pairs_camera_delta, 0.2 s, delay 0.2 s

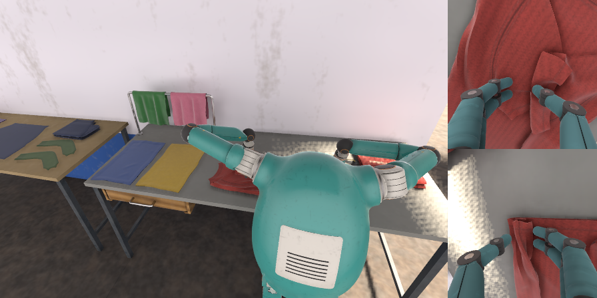R 597 126 1280, 14 60 79, -28 79 -55, 35, tips 0 -27 145, 12 26 147, -12 26 146. L 130 133 1315, 2 87 50, -17 -49 86, 32, tips 0 25 145, 12 -24 147, -12 -24 147. Base. Camera 1683, -6 -83 -55

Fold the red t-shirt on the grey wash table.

R: position x=-3 y=+1 z=-7 rotation rx=-2.7 ry=-0.1 rz=+0.5 grip=+3 thumb thumb_x=+0 thumb_y=-2 thumb_z=+0 index index_x=+0 index_y=+1 index_z=+0 middle middle_x=+0 middle_y=+1 middle_z=+0 | L: position x=+4 y=+16 z=-23 rotation rx=-4.9 ry=-0.2 rz=+0.9 grip=+2 thumb thumb_x=+0 thumb_y=+0 thumb_z=+0 index index_x=+0 index_y=-1 index_z=+0 middle middle_x=+0 middle_y=-2 middle_z=+0
